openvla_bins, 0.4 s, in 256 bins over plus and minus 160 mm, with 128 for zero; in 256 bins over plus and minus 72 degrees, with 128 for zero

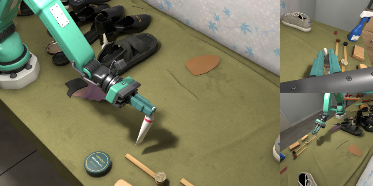R 30 49 1226, 81 55 -22, -45 32 -83, 13. Camera 1065, -9 -69 -72

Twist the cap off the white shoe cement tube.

131 135 129 132 139 120 0
